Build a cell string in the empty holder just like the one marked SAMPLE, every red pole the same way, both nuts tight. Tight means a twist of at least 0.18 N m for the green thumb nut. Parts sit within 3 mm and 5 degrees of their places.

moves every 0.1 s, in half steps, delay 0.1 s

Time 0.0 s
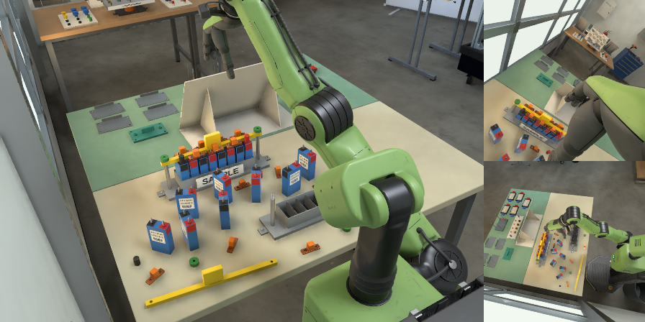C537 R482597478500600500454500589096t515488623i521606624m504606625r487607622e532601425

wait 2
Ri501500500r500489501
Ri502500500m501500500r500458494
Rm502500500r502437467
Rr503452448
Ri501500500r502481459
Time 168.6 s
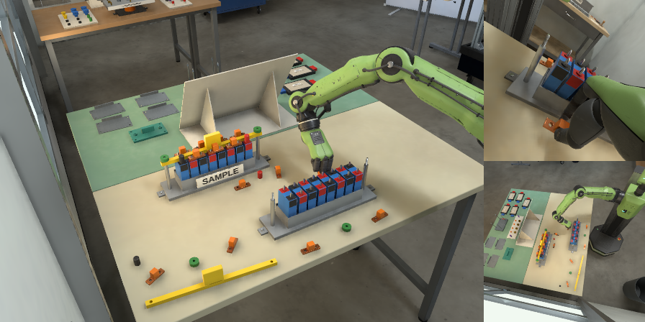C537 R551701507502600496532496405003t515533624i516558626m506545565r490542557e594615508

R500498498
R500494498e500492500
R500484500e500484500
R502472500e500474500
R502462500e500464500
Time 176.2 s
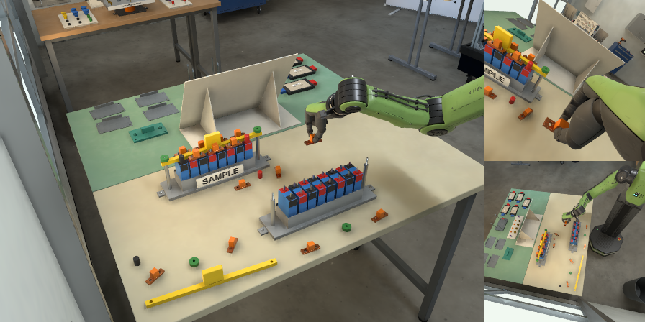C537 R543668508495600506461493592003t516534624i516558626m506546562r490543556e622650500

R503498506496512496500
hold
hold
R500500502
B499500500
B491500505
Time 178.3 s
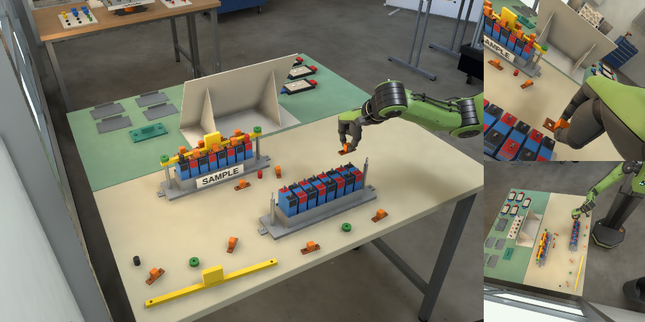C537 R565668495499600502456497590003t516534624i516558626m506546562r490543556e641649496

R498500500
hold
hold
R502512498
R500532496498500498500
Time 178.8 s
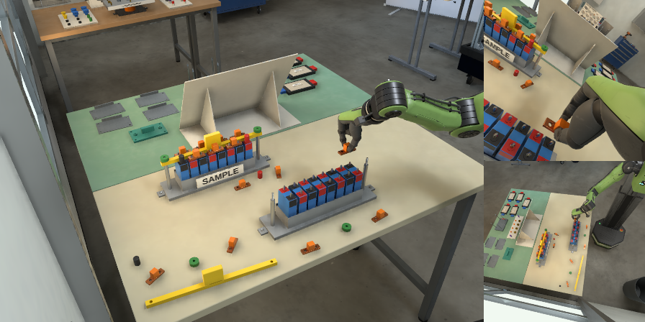C537 R565668495499600503456497590003t516534624i516558626m506546562r490543556e641649496

R500540496496500498500
R500534496
R500520498498500500500
hold
R500500500
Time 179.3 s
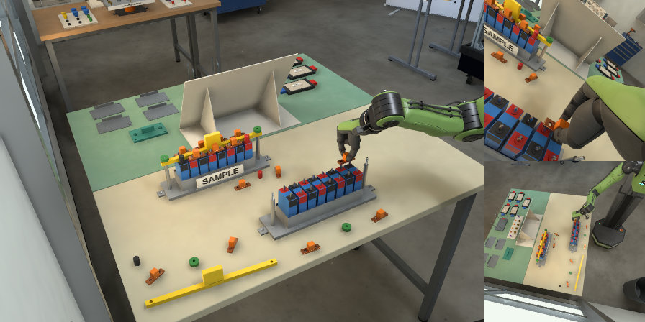C537 R565676494500600500456500590003t516534624i516558626m506546562r490543556e643652494

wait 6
R502500500
R502504500500500498500
R502508500
R500510500
R500512500
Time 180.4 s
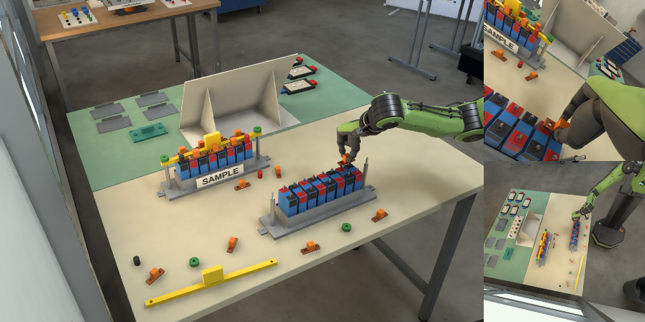C537 R565677495501600500456500590003t516534624i516558626m506546562r490543556e643652494

R500512500
R500512500
R500510500500500500500
R500510498
R500506498
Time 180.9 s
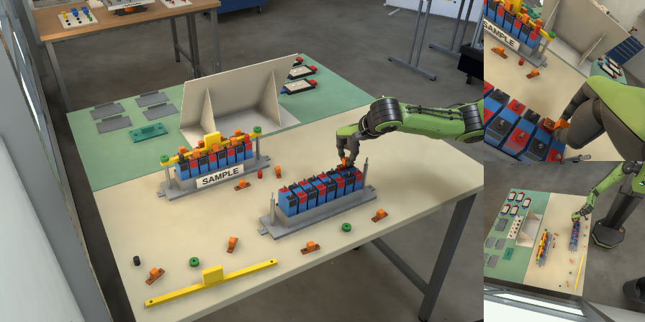C537 R565680495501600499456501590003t516534624i516558626m506546562r490543556e644653494

R500502500500500500500
R500500500
hold
Rt501513496i502487495
Rt501505499i501495499
Rt500499500i500501500
Rt500498500i500502500
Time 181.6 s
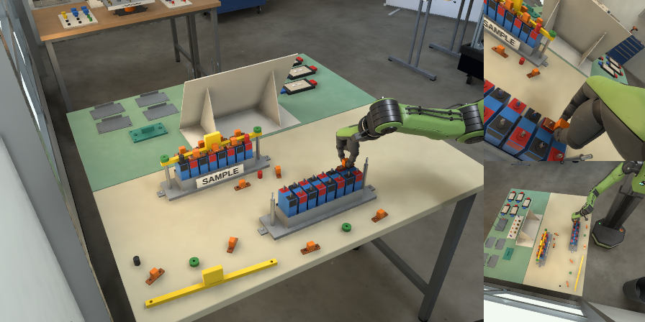C537 R565681495501600499456501590004t516533624i516558626m506546562r490543556e645653494

Rt500497500i500503500
Rt500497500i499504500
Rt500493500i499508500m500500502r500498504
Rt500495500m500497505r500497506
Rm500498508r500497507
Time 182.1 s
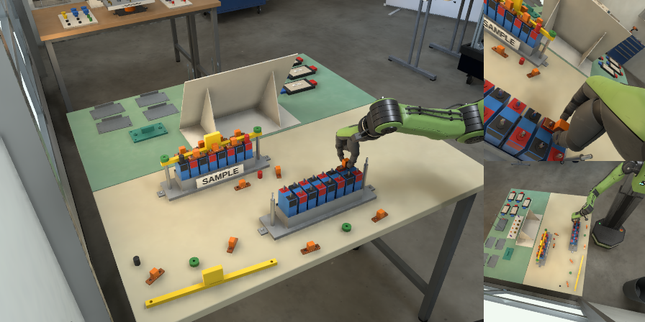C537 R565681495501600499456501590012t516528624i516564626m506546563r490543557e645653494

Rm500498506r500499505
Rm500501506r500500504
R500492500
R500482500m500500502
R504464500502502500500m500500502
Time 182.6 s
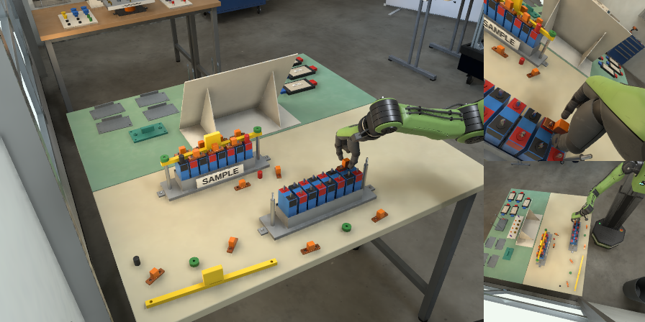C537 R565680495501600499456501590017t515525624i515569626m506544573r490540566e644653494

R510452503504504502500
R530462517509508507500
R555480531513514513500
R570494540515516515500
R570498540516516517500
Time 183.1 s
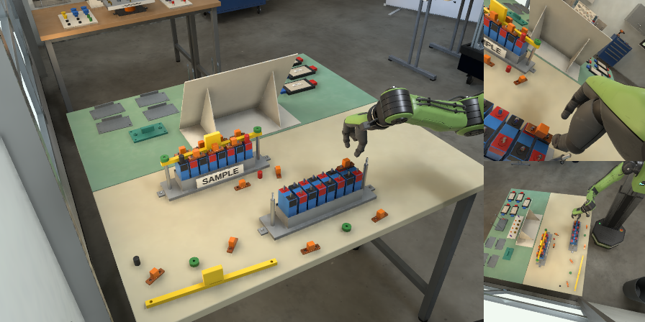C537 R571672498496600506462493592017t515525624i515569626m506543574r490540566e648650501

R559500533513512515500
R544500522509510511500
R525500512505506506500
hold
hold
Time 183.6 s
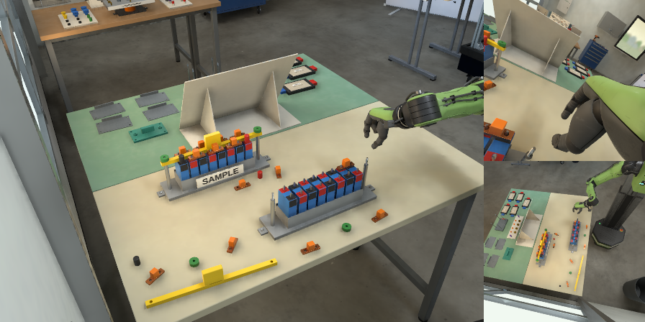C537 R585671507485597517473479594017t515525624i515569626m506543574r490540566e661643513

hold
hold
B495500508
B487500523
B477499541
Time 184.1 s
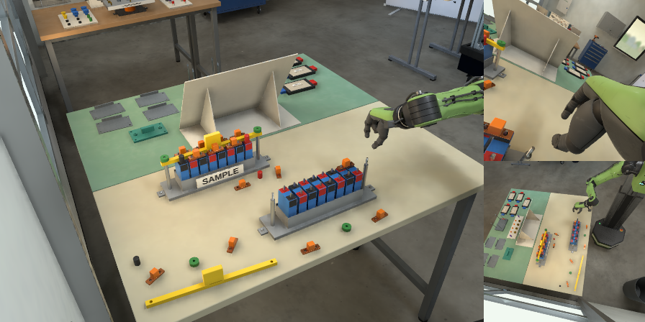C537 R585671506485597517473479594017t515525624i515569626m506543574r490540566e661643513

R504496500 B469498556
B463498565
B461498568
R500500500500498500500 B461497568
B465498562
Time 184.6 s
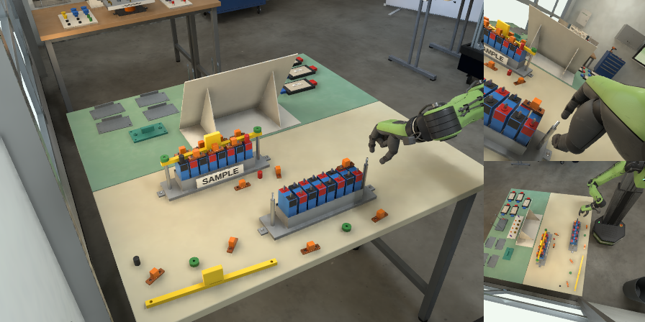C537 R585671486482597514455479587017t515525624i515569626m506543574r490540566e658644508

B471498550
B480499535
R498502500 B490499518
hold
R498502500500502500500
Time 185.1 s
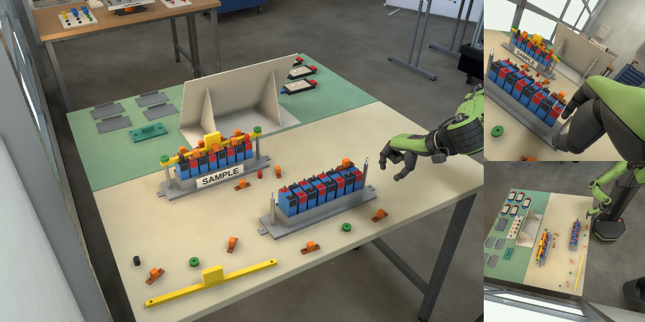C537 R588671469480597511441479578017t515525624i515569626m506543574r490540566e656643503

hold
R502500500500500500500
hold
R500500500
hold
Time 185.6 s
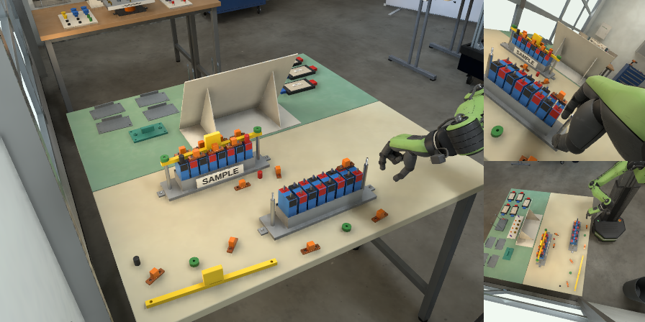C537 R588671469480597511441479578017t515525624i515569626m506543574r490540566e656643503

hold
hold
R500528500497504492500 B500500500
R498558500495508486500
R496580500492510483500
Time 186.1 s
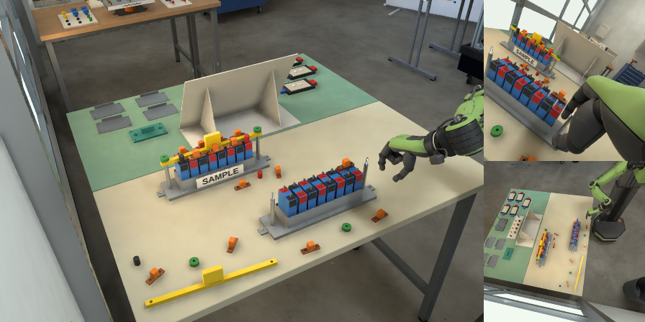C537 R588674470482598510442481579017t515525624i515569626m506543574r490540566e657645502

R496590502492510481500
R498594502492508483500
R498592502491506489500
R500578502491502495500
R500560502494500497500
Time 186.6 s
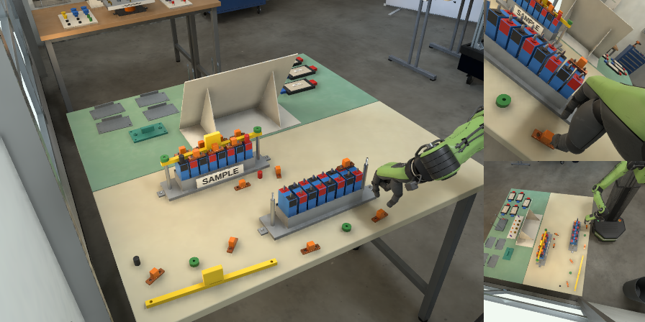C537 R587697470498600504447495584017t515525624i515569626m506543574r490540566e660653493

R500540500496498498500
R500526500
R502514500498500500500
hold
hold
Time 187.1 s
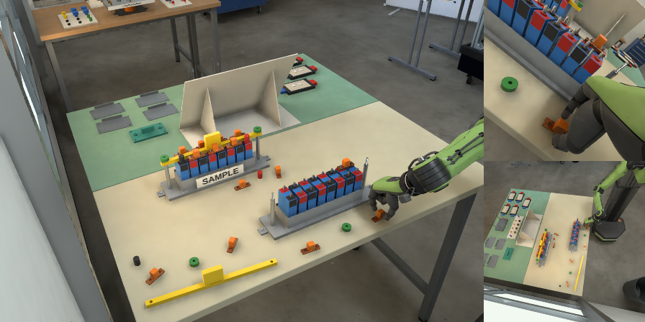C537 R588708470500600500446500584017t515525624i515569626m506543574r490540566e663656491

hold
Rt500505500i500494500
hold
Rt499505500i500493500
Rt499504500i500493500
Rt500504500i501493500
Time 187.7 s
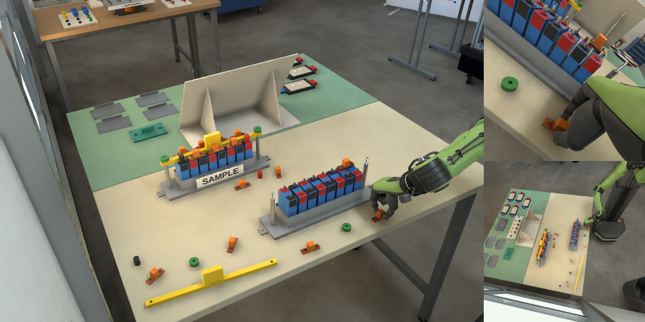C537 R588708470500600500446500584008t515530624i515562626m506543574r490540566e663656491

Rt500504500i501492499
Rt500502499i501495498
Rt501509497i502490496m500500498r500500498
Rt502516495i503485494m500500497r500500497
Rt502519494i503483494m500500497r500500497
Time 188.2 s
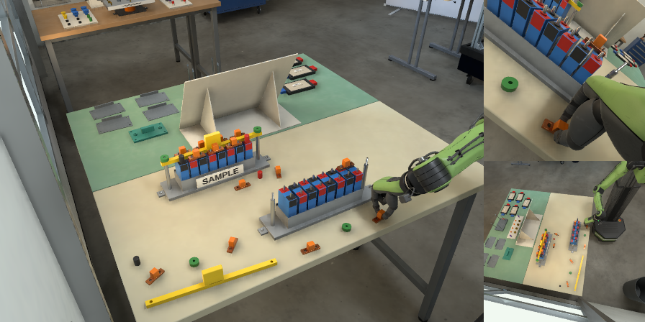C537 R588708470500600500446500584004t515531624i516557625m506544573r490540565e663656491

Rt502518494m500500497r500500497
Ri502483493m500500497r500500497
R500496498m500500497r500500497
R500488498502500500500t503516495m500500497r500500497
R500472498504500502500
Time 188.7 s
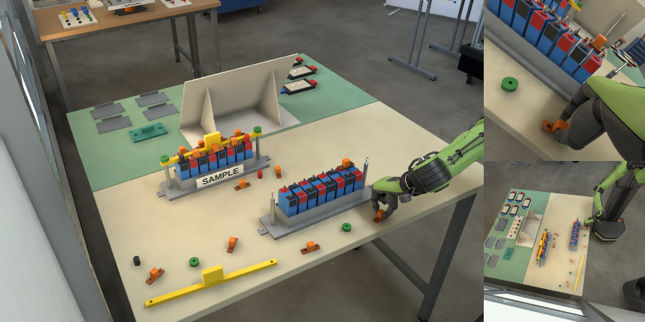C537 R588707470500600500446500584003t514533624i517557626m506544568r490540560e663656491

R500454498506500501500m500500497r500501498
R502456498
R500476500502502502500m500500497r500501498
R500494500
hold
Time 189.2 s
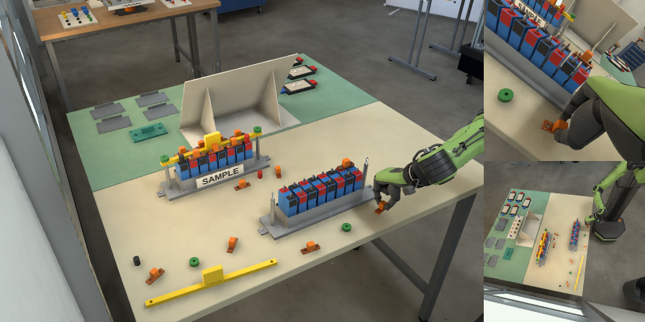C537 R588699470498600503447496585003t515532624i517557626m506544564r490542557e661654493

Rt504517494m500501499r500502499
hold
hold
R500492500e500492500
R500480500e500480500
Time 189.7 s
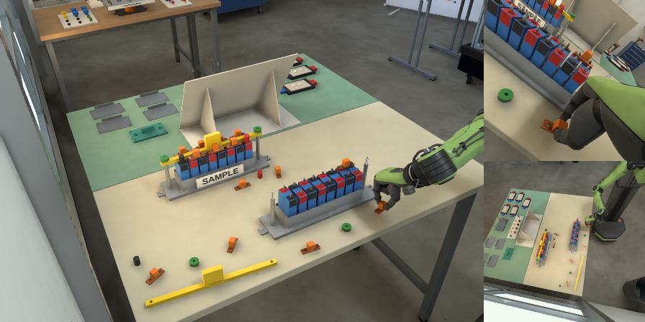C537 R588699470498600503447496585003t516533624i517557626m506545563r490544555e661654493

R500464500e500466500
R502452500e498458502
R502444500e498454502
R500448500e498454502
R500452502e498454500
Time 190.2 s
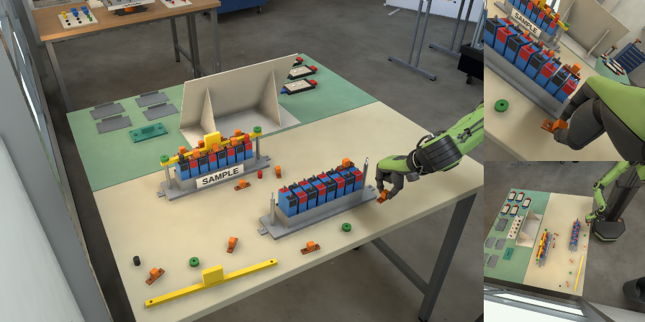C537 R588687470498600504447496585003t516533624i517557626m506545563r490544555e661645493

R500454502e500456500
R500454500e500456500
R500456500e500456500
R502454500e500456500
R502454500e500456500
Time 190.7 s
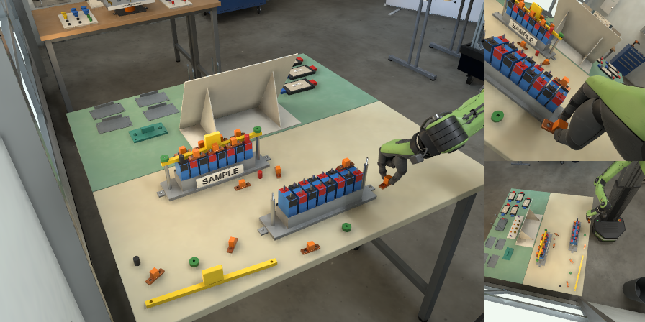C537 R588675470498600504447496585003t516533624i517557626m506545563r490544555e660632493

R500460500t504516495e502456500
R500472500e502464500
Re502482500
hold
hold
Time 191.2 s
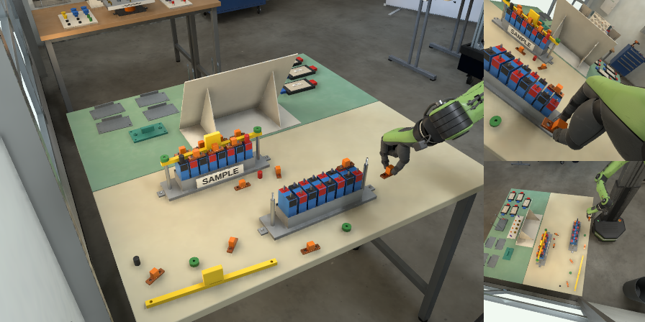C537 R588668470498600503447496585003t517532624i517557626m506545563r490544555e661622493

hold
R500496500
R502498500500498500500
R512500497500492500500
R526500494500486500500
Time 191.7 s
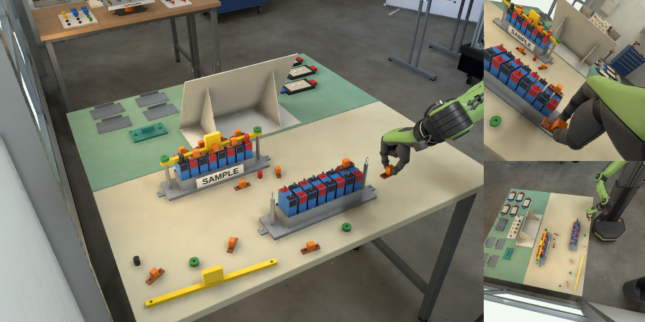C537 R588668470498600504446496584004t517532624i517557626m506545563r490544555e661623493

R540500494502480500500
R548500496502476500500
R544500500502478502500
R534500501502482502500
R518500500502490500500
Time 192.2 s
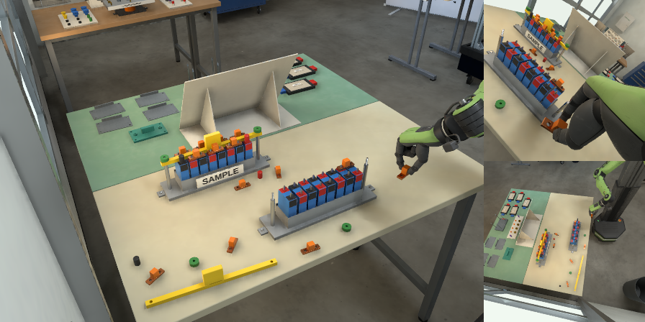C537 R598668469497600505431494572004t517532624i517557626m506545563r490544555e669620502

hold
hold
R500500498500500500500
R502500498
B502500498
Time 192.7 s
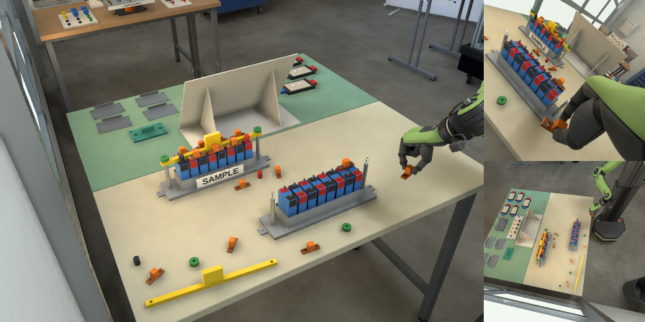C537 R600668469497600505429494570004t517532624i517557626m506545563r490544555e670619504

B510500492
Rt501517494 B523500483
B536499474
R494504497 B546499466
B554498461
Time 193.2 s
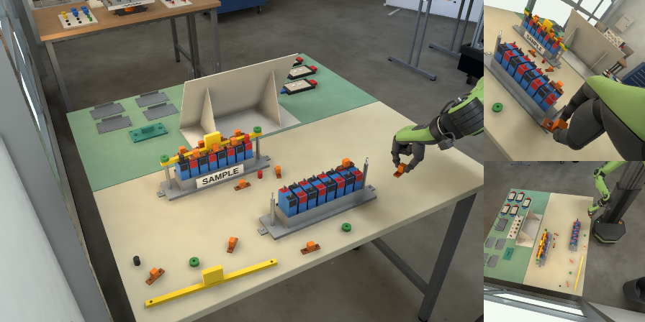C537 R594668471497600505434494574003t517532624i517557626m506545563r490544555e667619502

B560498456
B563497454
B564497453
B562498455
B557498460
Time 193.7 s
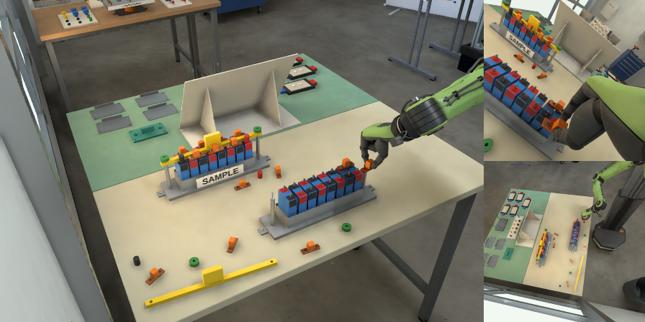C537 R574668477498600506447494585003t517532624i517557626m506545563r490544555e653619496

B549498463
B538499471
B527499481
B515500490
R502496500
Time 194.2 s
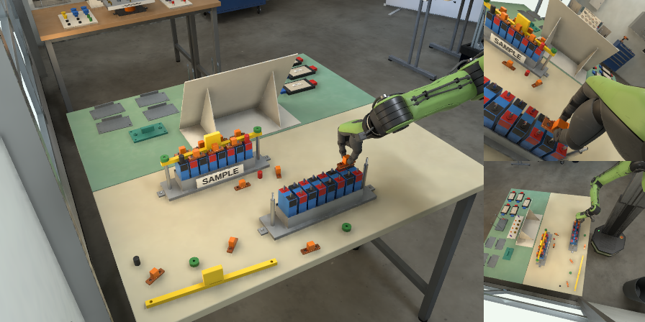C537 R562669483499600506457494590003t517532624i517557626m506545563r490544555e641619493

hold
R504498500
hold
hold
hold
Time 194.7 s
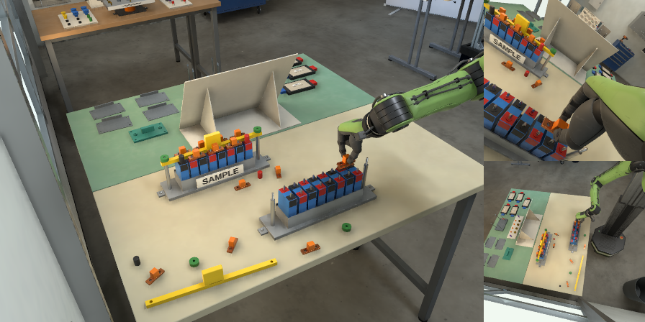C537 R562668483499600506457494590003t517532624i517557626m506545563r490544555e640619492

R500518502498502496500
R501534506497502494500
R498536504496502496500
R498528502496500498500
R500514500
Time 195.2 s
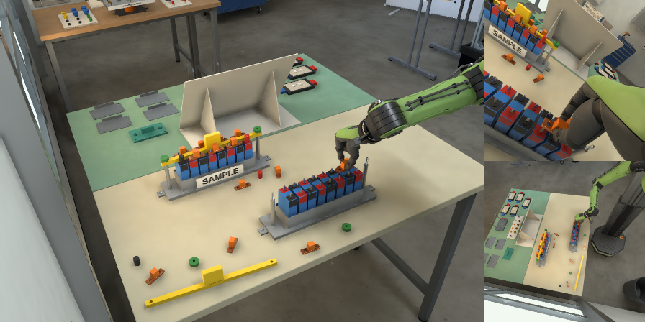C537 R562675484502600504458497591003t517532624i517557626m506545563r490544555e640621490

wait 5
R500500498
hold
hold
hold
R500502500
R500506502
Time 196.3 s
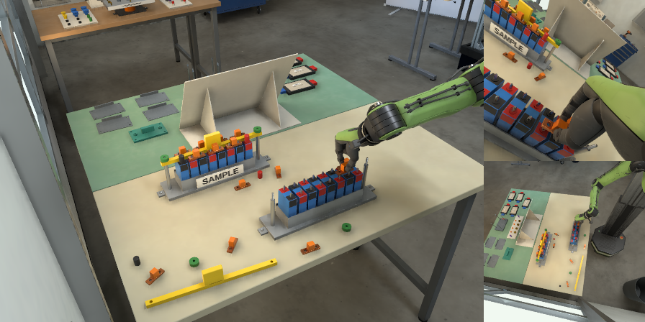C537 R562676484502600503457498590003t517532624i517557626m506545563r490544555e641622489

R500510502498500502500
R500512500
R500512500498500500500
R500510500
R500510498
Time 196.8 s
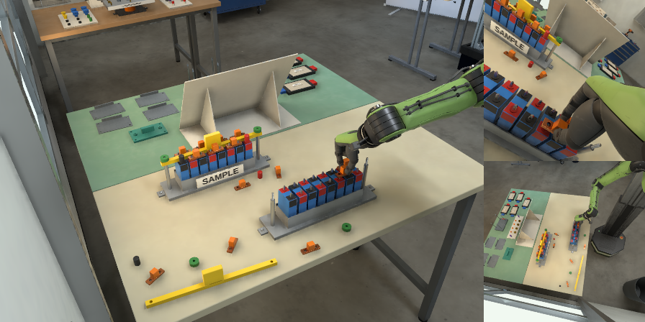C537 R562678484501600502457499590003t517532624i517557626m506545563r490544555e641622489

R500510500498500500500
R500510500
hold
hold
Rt502514496i501486495
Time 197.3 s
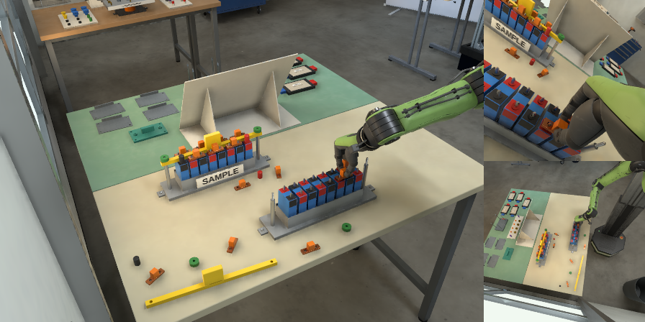C537 R562681484501600501457500590003t516532624i517557626m506545563r490544555e642623488

Rt501506498i500494498
Rt500499500i501500500
Rt500498500i501502500
Rt500497500i500503500
Rt500497500i499504500
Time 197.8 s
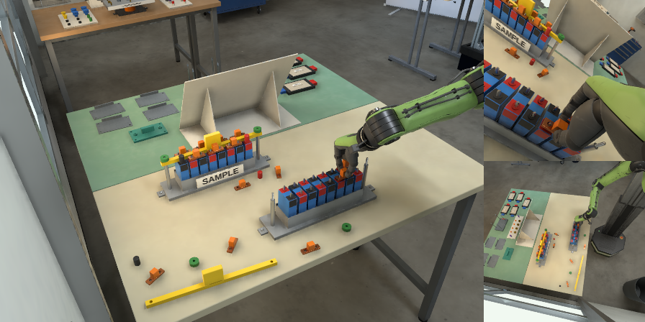C537 R562681484501600501457500590007t516530624i517559626m506545563r490544555e642623488

Rt500493500i499510500m500499504r500498504
Rt500495500r500497506
Rt499498500i499505499m500498505r500497507
Rm500500506r500499506
Rm500500506r500500504
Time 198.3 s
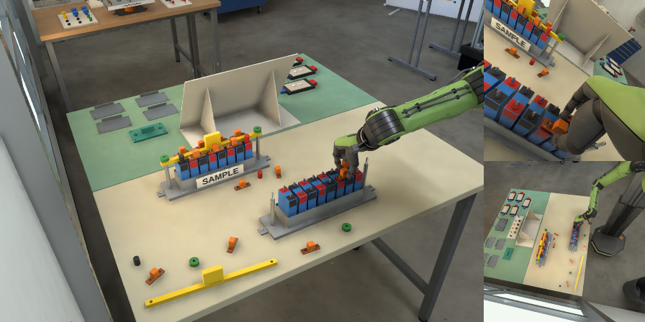C537 R562681484501600501457500590016t516524624i516568625m506543568r490540562e642623488

R500492500502500500500m500500502
R500480500i499500500m500500502r500500501
R494462505506500501500m500500502r500500501
R485450511510500501500
R465460531510502503500
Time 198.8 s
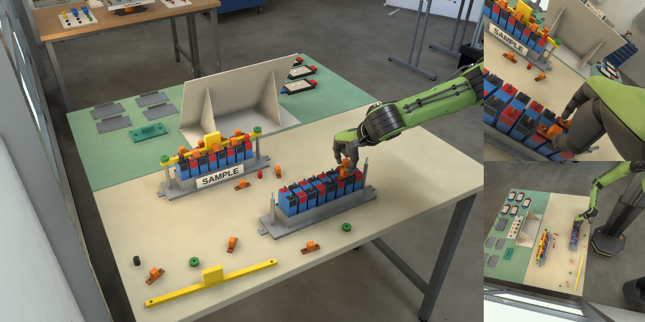C537 R561675485501600504457497590016t515524624i515569625m507543574r490540566e641622490

R443482555510502503500
R434496572510500501500
R435498580510500501500
R444500585510500501500
R450498589510498501500
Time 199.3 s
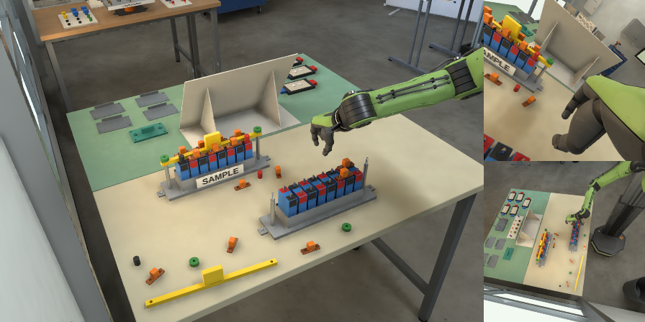C537 R546672502500599513458488590016t515525624i515569625m507543574r490540566e630618491

R463496580508498501500
R474496567506498501500
R486498541504498502500
hold
hold
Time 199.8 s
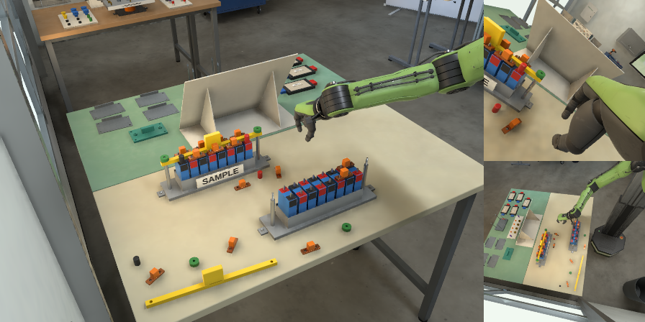C537 R538672518499598519457483589016t515525624i515569625m507543574r490540566e623614493

hold
hold
B506500500
B517500499
B531500497
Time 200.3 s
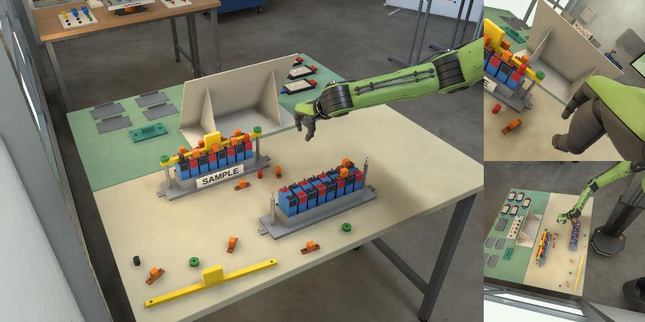C537 R537671518498598519457482588016t515525624i515569625m507543574r490540566e622614493

B544500495
B553500495
B559500494
B561499494
B560499494
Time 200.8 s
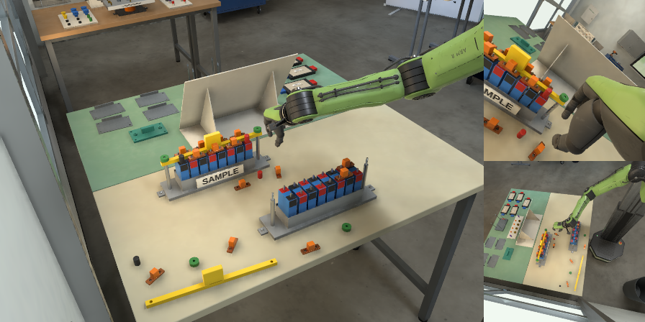C537 R512671512499598519458482589016t515525624i515569625m507543574r490540566e600614486

B554500497
B545500498
B534500497
B520500498
R508496503
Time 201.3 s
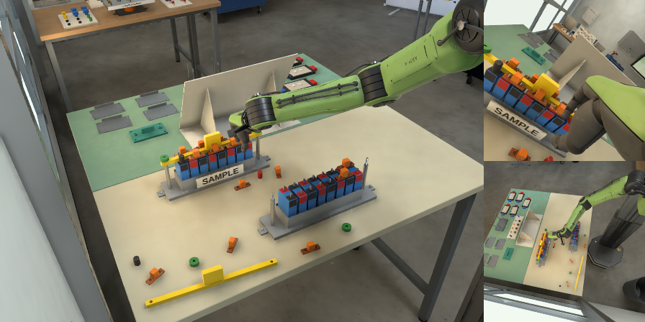C537 R490672507500598519459482590016t515525624i515569625m507543574r490540566e576614480

hold
hold
hold
hold
hold
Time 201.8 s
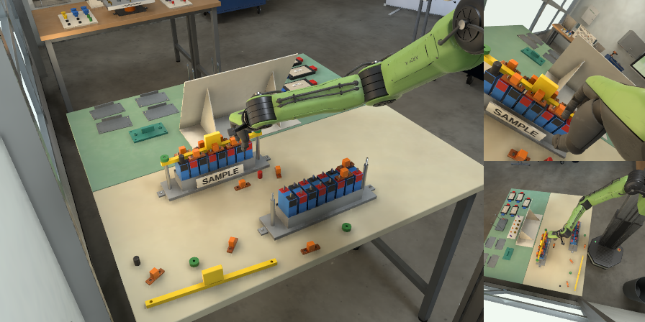C537 R491671508499598519459482590016t515525624i515569625m507543574r490540566e575614480

hold
hold
hold
hold
R500532500496498500500
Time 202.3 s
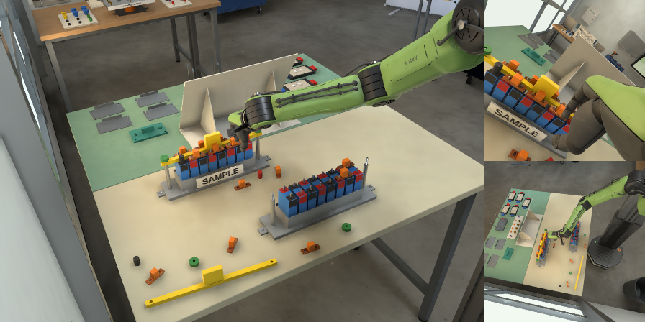C537 R490671508499598519459482590016t515525624i515569625m507543574r490540566e575614480

R500568502490498499500
R502592504486498499500
R502602504484496499500
R502604502486496499500
R500594502486498499500
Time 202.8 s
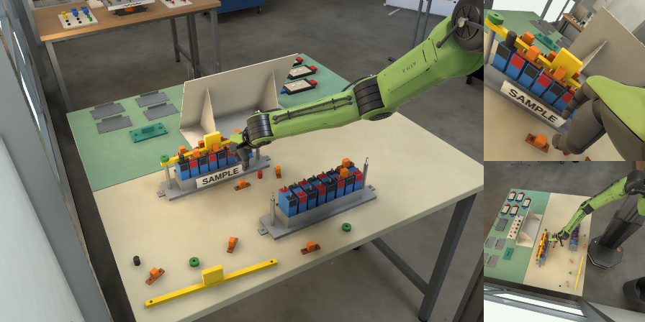C537 R491692508500600508457492590016t515525624i515569625m507543574r490540566e572619473

R500570502490498501500
R500548502494498501500
R502528502496498500500
R502516500
hold
